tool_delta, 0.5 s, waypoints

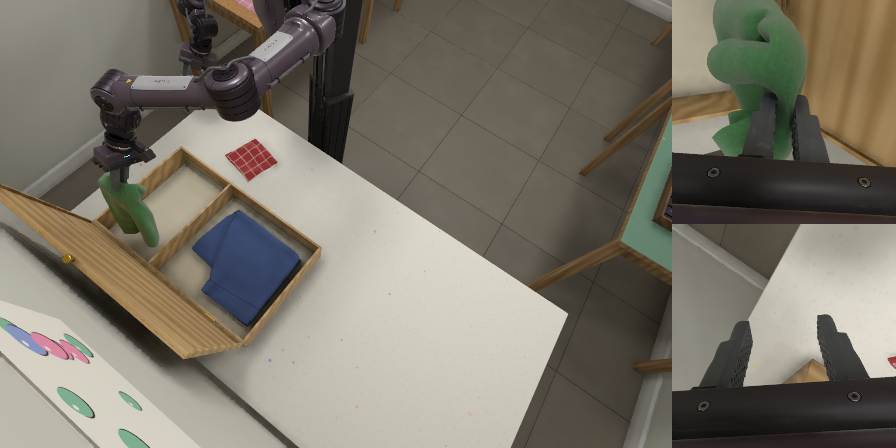R -418 1032 1021, -35 91 -20, 93 35 -4, 50. L -506 914 520, -29 86 -41, -50 -50 -70, 12. Base. Camera 1208, 8 90 42, 100 -9 0

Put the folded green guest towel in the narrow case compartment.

R500500500500500500500 L476514541501500501495 B500500500
